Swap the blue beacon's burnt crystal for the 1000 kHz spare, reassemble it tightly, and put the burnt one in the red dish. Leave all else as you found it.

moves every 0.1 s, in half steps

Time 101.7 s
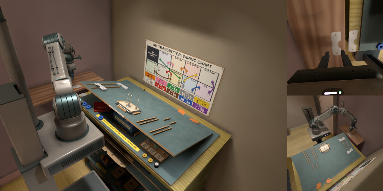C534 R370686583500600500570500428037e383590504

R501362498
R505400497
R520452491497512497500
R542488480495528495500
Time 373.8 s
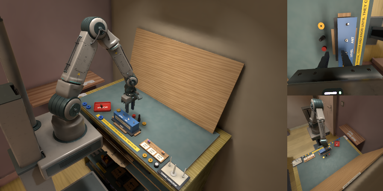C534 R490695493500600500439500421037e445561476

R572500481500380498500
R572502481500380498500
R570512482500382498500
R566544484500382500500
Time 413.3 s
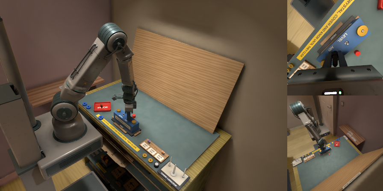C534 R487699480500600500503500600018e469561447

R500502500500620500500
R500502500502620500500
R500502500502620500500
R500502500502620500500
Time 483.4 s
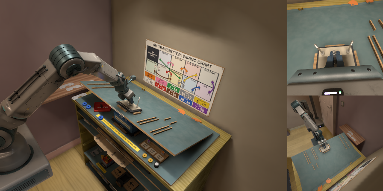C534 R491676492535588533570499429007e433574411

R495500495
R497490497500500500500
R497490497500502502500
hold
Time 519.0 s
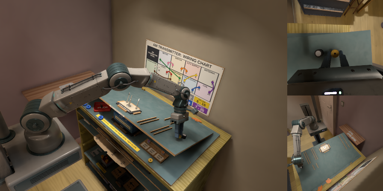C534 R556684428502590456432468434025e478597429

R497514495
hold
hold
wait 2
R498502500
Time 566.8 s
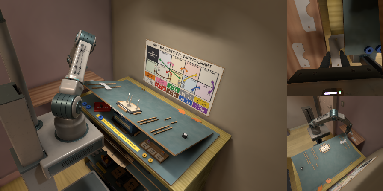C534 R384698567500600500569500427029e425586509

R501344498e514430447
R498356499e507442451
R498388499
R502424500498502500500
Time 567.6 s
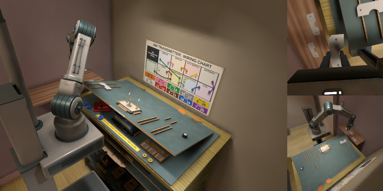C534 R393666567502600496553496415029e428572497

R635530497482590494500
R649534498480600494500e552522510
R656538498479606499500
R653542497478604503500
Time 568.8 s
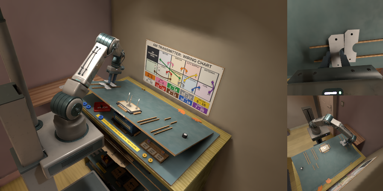C534 R450687565477595478430468436029e453587502

R500500500500500500500
R500500500
hold
hold
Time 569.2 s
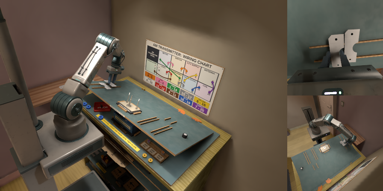C534 R450687565477595478430468436029e453588502

R502502500
R502506500e510506500
R500514498
R497518497
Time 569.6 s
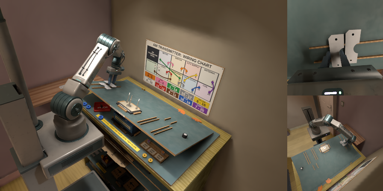C534 R450689564477595478430468436029e454588502

R497514497
hold
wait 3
R500500500
R500502498
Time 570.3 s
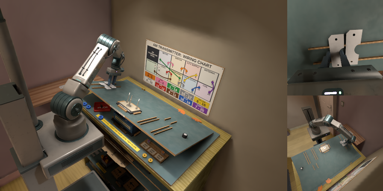C534 R449691564477595478430468436029e454589502

hold
hold
R500500500
R500502500
hold
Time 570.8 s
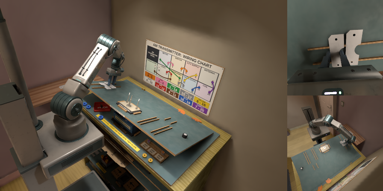C534 R449691564477595478430468436029e454589502

hold
R500500500
R500502500
hold
R500502498
R500500500
hold
R500500500
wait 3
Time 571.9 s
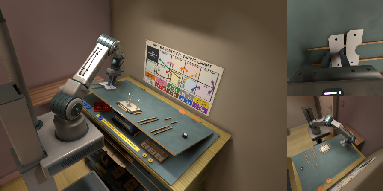C534 R449691564477595478430468436029e454589502

R500500498500500500510
R500500498500500500508
hold
hold
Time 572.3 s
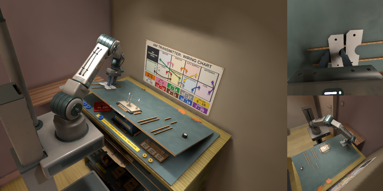C534 R449691564477595478430468436037e454589502

hold
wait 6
R508470506
R511442514500498500500
R495438522502488500500
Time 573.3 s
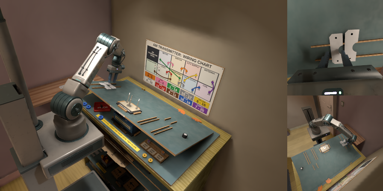C534 R451684566478595478431469435037e454588501

R466454529505472497500
R431464547509448494500
R406466563513426493500
R385470579517408492500
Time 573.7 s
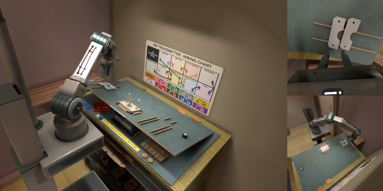C534 R436677577491597478462476411037e445588506

R373472588521398495500
R363476592522394499500e419544542
R365478591523396503500
R376484585520404506500
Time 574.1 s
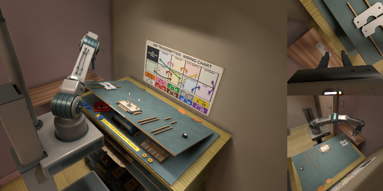C534 R409672596503600492533491406037e427596514

R390486573516414507500
R418490554512436507500
R445496536510458506500
R474508519505478503500
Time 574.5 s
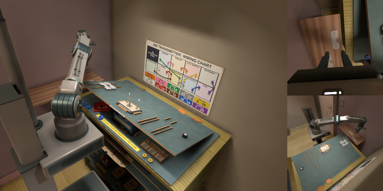C534 R393670606500600500569500427037e414609520

R491522506
R500544502
R504560499
R502578500
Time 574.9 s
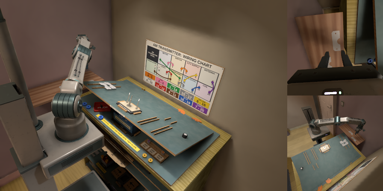C534 R393680606500600500570499428037e414612521

R500588500
R500592500
R500590500
R500582502
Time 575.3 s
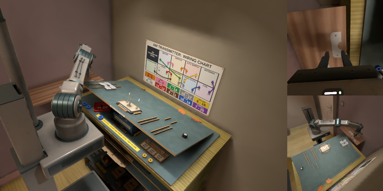C534 R393699606500600500570499428037e414619523

R498572500
R500554500
R502534500
R502516501
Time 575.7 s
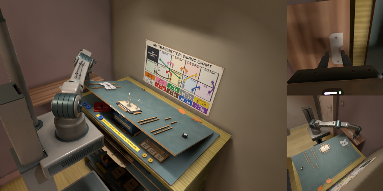C534 R393709606500600500570500428037e414626524

hold
R500500498
hold
hold
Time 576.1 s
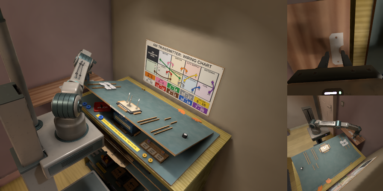C534 R393709606500600500570500428037e414627524

R502506501
R504514501
R502516501
R502512500
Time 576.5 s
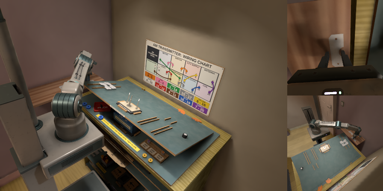C534 R393712606500600500570500428037e413628524

hold
hold
hold
R500502500
R500504500
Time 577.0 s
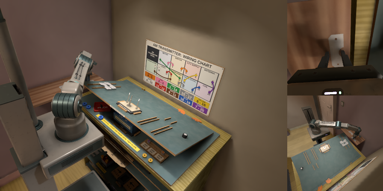C534 R393712606500600500570500428037e413629524

R500506500
R500506500
R500506500
R500506500
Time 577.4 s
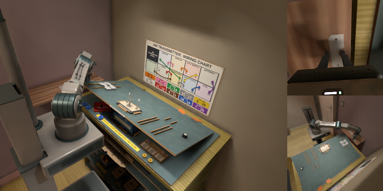C534 R393713606500600500570500428037e413630524

R500500500
hold
hold
hold
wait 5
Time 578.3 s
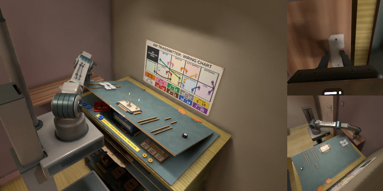C534 R393713606500600500570500428037e413630524

R500500500500500502487
hold
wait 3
R500500500500500500494
hold
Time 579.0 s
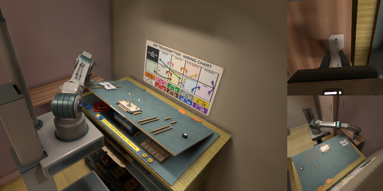C534 R393713606500600500570500428029e414630524

hold
R500492500
R500482500
R500464500
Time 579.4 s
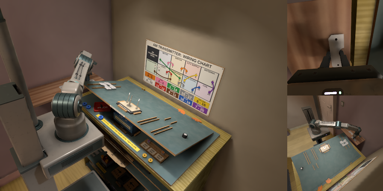C534 R393711606500600500570500428029e414629524

R501448498
R501418498
R500392498
R500366498
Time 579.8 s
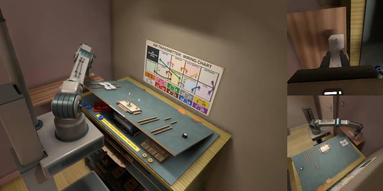C534 R393693606500600500570500428029e414619523

R500360498
R500378498
R501412496
R514456482498512499500
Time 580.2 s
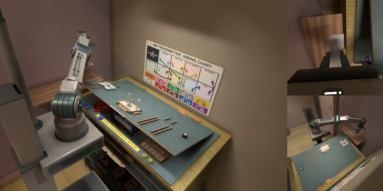C534 R393671606500600500569500428029e413609520

R531486464495528495500
R552502432490552494500e558418466
R568504406486572493500e567406453
R587506381482590494500
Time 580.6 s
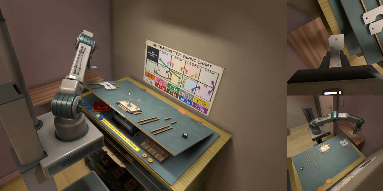C534 R405671591503600492535492407029e423594514

R598508366479600497500
R599510362477606499500
R597510364476606504500
R588512375479598507500
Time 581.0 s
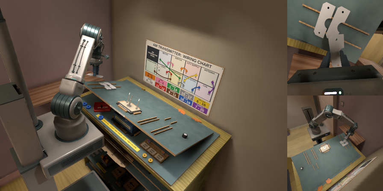C534 R424673563491597479464477410029e435576499

R577514391481586508500
R557514419487564507500e542470453
R537516446493542506500
R516522472497520503500
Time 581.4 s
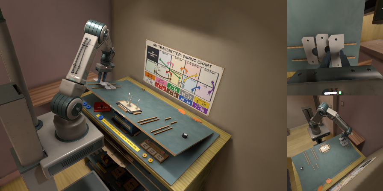C534 R435676547478595478432469434029e444568489

R501526487
R495520497
R498508499500500500500
hold
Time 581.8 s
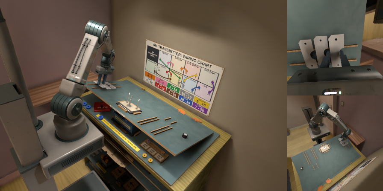C534 R434679546477595478431468434029e444569489

hold
R500502500
R498504500
R498512499
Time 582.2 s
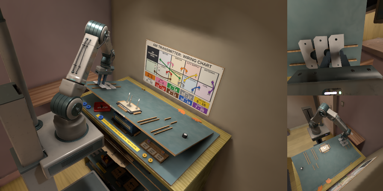C534 R434680546477595478431468434029e444569490

R495516497
R497514497
hold
hold
hold
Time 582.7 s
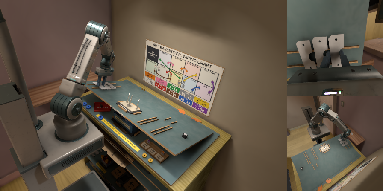C534 R433682546477595478432468434029e444570490

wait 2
R500500500
hold
R500502498
hold
R500502498
hold
R500502500
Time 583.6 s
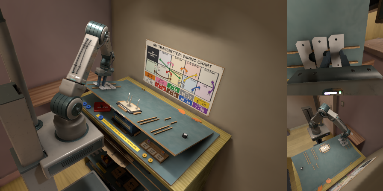C534 R433682546477595478432468434029e444570491

hold
R500502500
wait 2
R498500499
R498502499
